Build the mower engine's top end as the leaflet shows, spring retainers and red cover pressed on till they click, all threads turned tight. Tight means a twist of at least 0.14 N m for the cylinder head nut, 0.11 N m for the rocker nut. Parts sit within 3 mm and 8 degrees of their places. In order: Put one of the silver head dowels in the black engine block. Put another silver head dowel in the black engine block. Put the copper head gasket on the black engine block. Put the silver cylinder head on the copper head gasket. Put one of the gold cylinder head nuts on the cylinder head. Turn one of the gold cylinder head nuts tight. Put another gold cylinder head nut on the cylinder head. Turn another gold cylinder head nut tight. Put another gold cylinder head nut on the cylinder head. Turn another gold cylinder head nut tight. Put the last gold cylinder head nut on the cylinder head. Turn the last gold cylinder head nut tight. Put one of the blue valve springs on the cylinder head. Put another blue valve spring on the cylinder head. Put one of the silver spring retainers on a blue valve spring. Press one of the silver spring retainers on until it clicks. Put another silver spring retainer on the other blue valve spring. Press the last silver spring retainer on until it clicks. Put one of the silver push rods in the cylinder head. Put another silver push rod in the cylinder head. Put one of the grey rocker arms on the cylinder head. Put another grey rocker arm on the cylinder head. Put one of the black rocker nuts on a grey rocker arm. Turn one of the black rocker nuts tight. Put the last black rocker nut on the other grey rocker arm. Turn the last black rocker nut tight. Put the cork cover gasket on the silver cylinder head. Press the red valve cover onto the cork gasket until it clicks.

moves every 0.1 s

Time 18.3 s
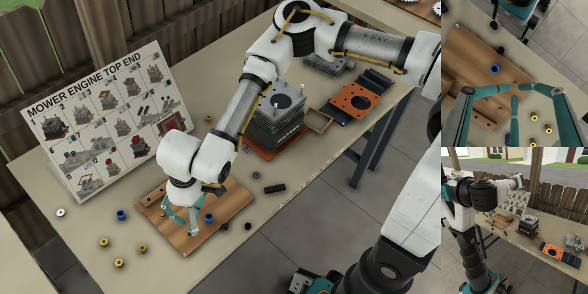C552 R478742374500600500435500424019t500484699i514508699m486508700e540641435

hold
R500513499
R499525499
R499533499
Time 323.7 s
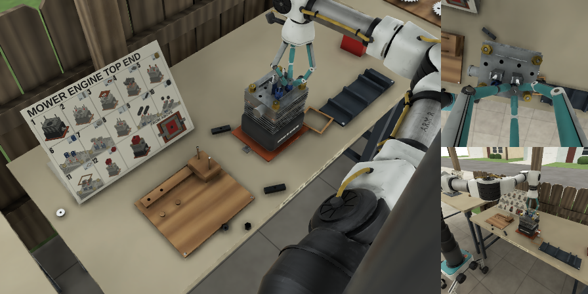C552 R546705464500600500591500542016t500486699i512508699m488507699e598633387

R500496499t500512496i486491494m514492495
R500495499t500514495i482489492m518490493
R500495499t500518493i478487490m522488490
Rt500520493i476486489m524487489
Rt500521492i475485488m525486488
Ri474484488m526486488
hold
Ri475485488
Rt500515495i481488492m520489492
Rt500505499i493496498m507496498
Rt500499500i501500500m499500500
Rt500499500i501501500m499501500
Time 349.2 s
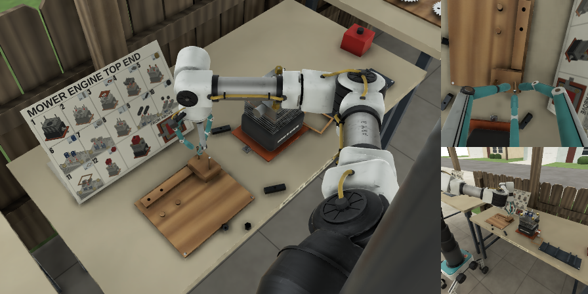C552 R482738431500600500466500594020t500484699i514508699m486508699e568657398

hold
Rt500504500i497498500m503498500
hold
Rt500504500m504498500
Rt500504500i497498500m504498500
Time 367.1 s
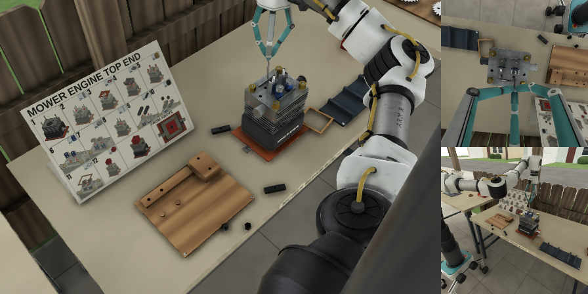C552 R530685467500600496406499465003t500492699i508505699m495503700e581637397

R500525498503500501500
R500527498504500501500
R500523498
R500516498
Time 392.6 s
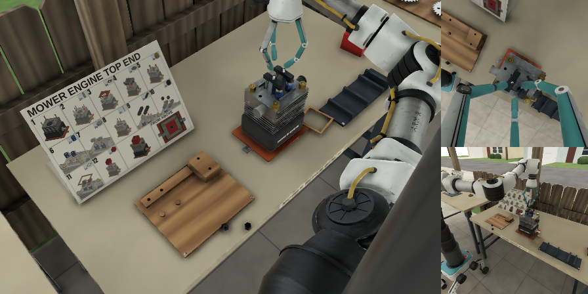C552 R537688464499600498574502567034t500477700i520512699m480512700e593637394

B495467499
B494460499
B492455499
B491449499
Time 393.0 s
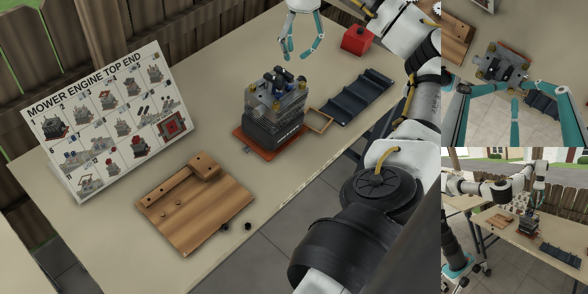C552 R550689475499600498574502567034t500477700i520512699m480512700e605637404

B491445499
B491442499
B490440499
B489438499
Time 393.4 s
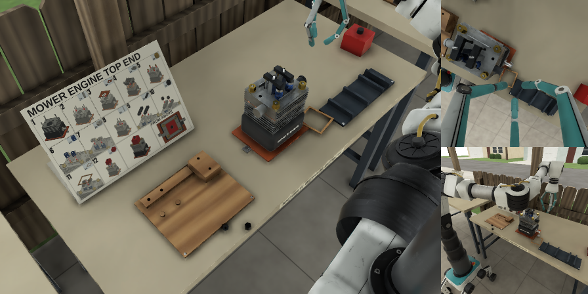C552 R569689491499600498574502567034t500477700i520512699m480512700e624637419

R500497497 B490438499
B490439499
B490442498
B491446499
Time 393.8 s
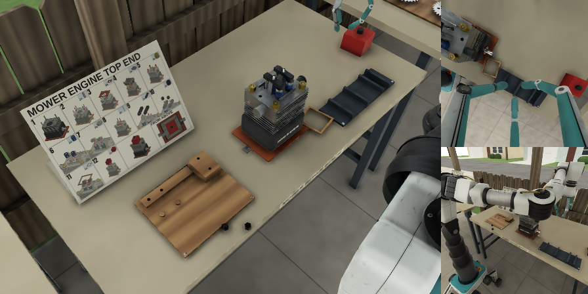C552 R590689507499600498574502567034t500477700i520512699m480512700e644637436

B492450499
B493456499
B494462499
B495470499
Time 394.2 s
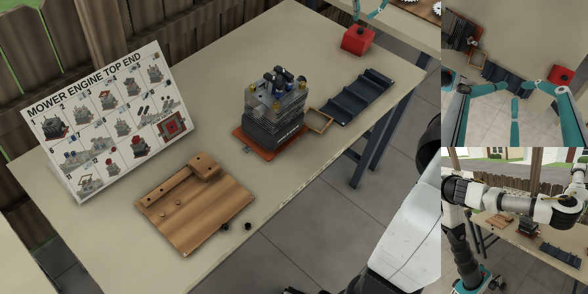C552 R605689520499600498575502566034t500477700i520512699m480512700e659637448

B496478500
B497486500
hold
hold
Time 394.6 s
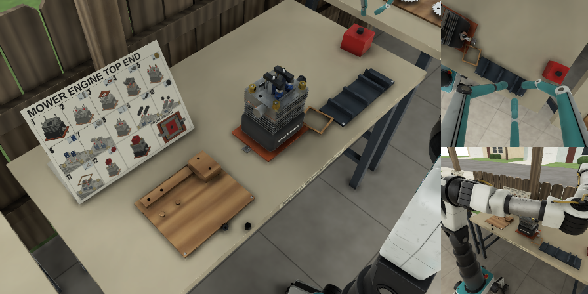C552 R611689524499600498575502566034t500477700i520512699m480512700e665637452

hold
hold
hold
hold
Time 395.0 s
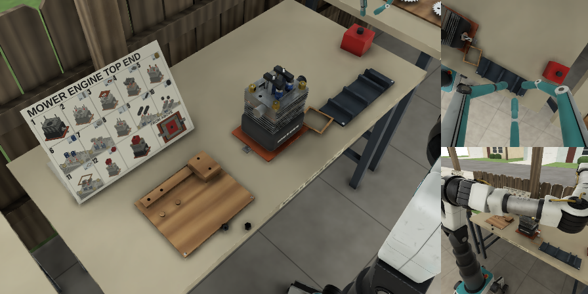C552 R610689523499600498575502566034t500477700i520512699m480512700e665637452

hold
hold
hold
hold
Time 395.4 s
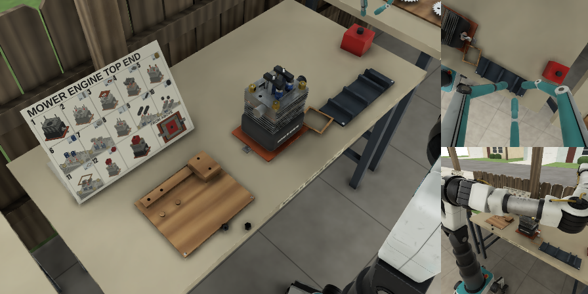C552 R610689523499600498575502566034t500477700i520512699m480512700e665637452

R491501485500488500500t500502500i499499500m501499500
R480504471501476500500t500505499i495497499m505496499
R468508454501461501500t500501500i499499500m501499500
R460510443501452501500
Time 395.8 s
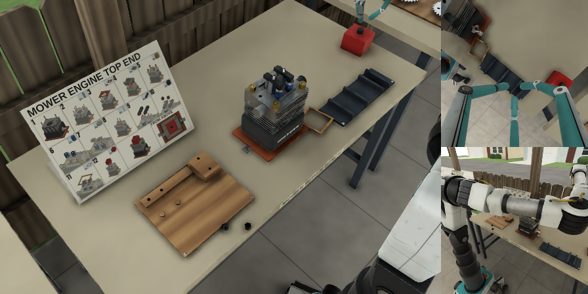C552 R604691515499600499555501583027t500480699i517510699m483510699e667636450

R455512437500446501500
R453513434500443501500
R452513434500442501500
R453513433500442501500
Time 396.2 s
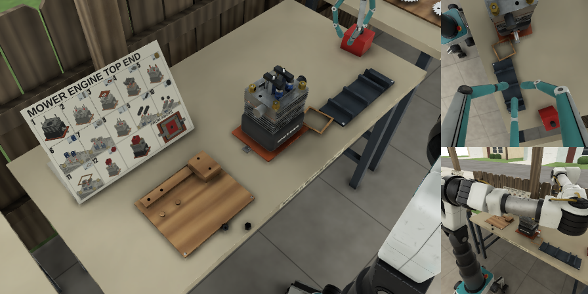C552 R590695496500600499498501600030t500479700i519511699m482511699e669635449

R453512433500442501500
R453513433500442501500
R452513434499442501500
R452513434499442501500
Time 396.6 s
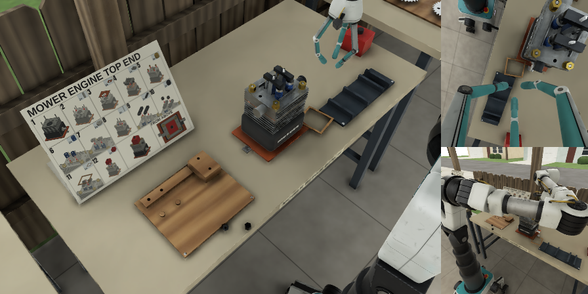C552 R575700475500600499440500580030t500479700i519511699m482511699e664639452

R452513434500442501500e468520515
R453513434500442501500e464523515
R453513434500442501500e458526515
R453513434500442500500e452530515
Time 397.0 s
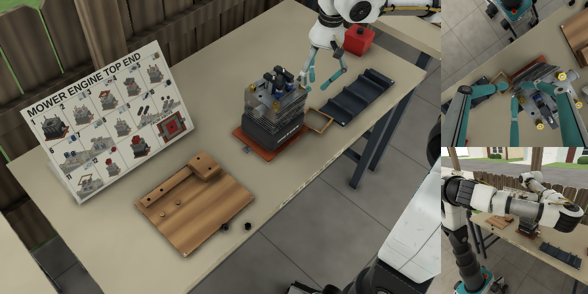C552 R561704455500600499404500529030t500479700i519511699m482511699e653647457

R452517434500442500500
R453521434500442500500
R454527435500443501500
R455533436500445501500e443530502
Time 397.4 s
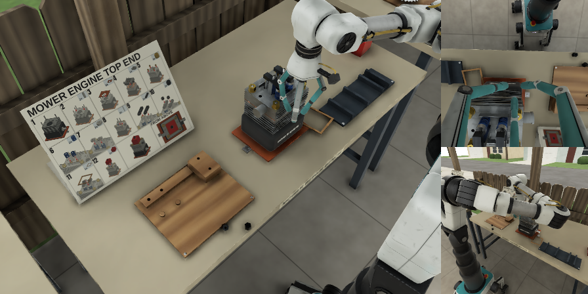C552 R546711436500600499405500468030t500479700i519511699m482511699e634658460

R457538436500446501500e444525500
R459540436501446501500e443524496
R462541435501446501500
R465542434500447501500
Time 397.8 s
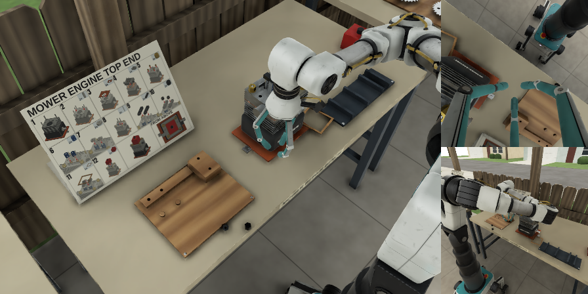C552 R534724416500600500439500421030t500479700i519511699m481511699e614666460

R467542433500447501500
R468542432500447500500
R469542432501447500500
R469541433501448501500
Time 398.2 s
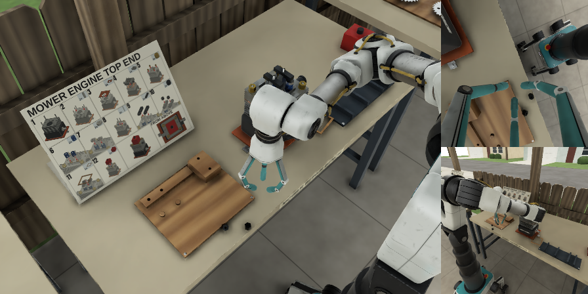C552 R524737396501600500491500400030t500479700i519511699m481511699e596676453

R472537440500453501500
R477531449500460501500
R485521466500473501500
hold
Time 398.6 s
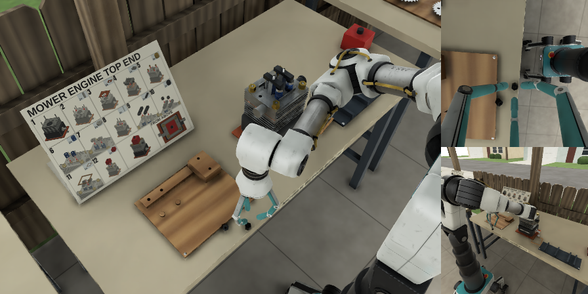C552 R517747381500600501531500405030t500479700i519511699m481511699e581681445

R497504492
hold
hold
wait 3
R501499500
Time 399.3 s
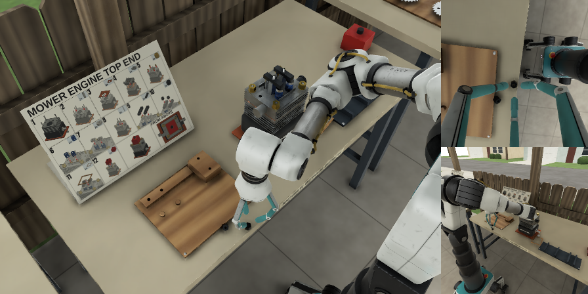C552 R516748380500600500534500406030t500479700i519511699m481511699e580682445

hold
hold
hold
hold
R499510498500485499500
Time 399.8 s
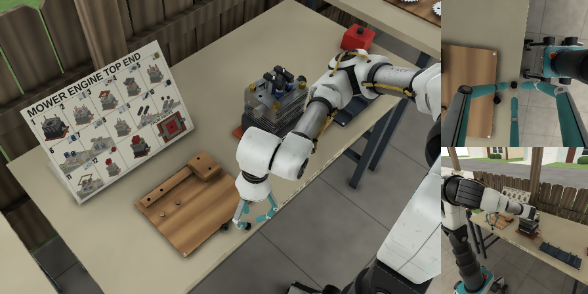C552 R516748380500600500534500406030t500479700i519511699m481511699e580682445

R498520498500472499500
R498528498500469500500
R498529499500476500500
R499521499
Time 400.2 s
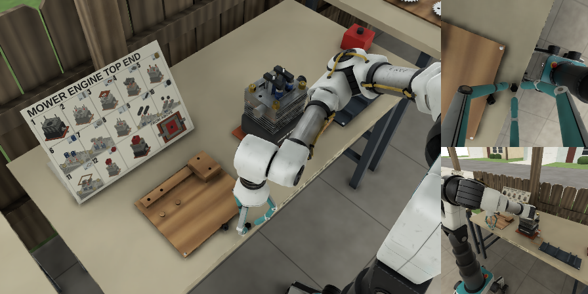C552 R516755380500600500558500418030t500479700i519511699m481511699e580682445

R500512499t500504500i498499500m502499500
Rt500506500i493496500m507496500
Rt500506500i491495500m509495500
Rt500506500i496498500m504498500
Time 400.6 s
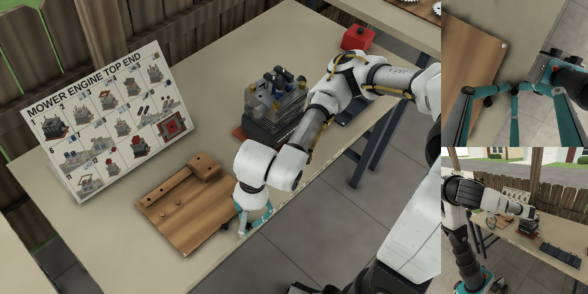C552 R516758380500600500562500421018t500484700i513507699m487507700e580682444

Rt500505500i496498500m503498500
Rt500504498i496498498m504497498
Rt500507497i490494496m510494496
Rt500510496i487492494m514492494
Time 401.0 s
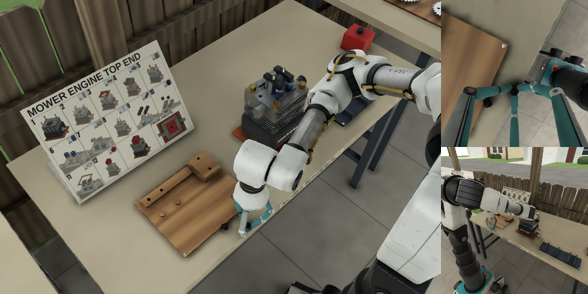C552 R516758380500600500562500421013t500487699i511506699m489506699e580682444

R500498499
R500489499
R500480499m513494495
R500480499
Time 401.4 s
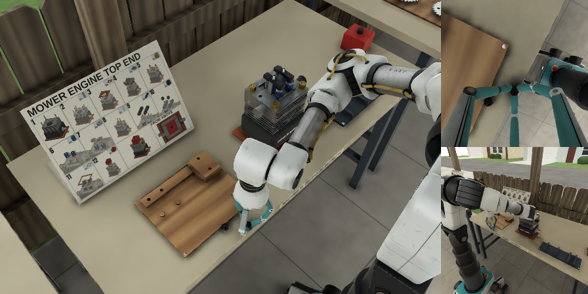C552 R516756380500600500562500421011t500488699i510506699m490506699e580682445

R500486498t500509497
hold
hold
hold
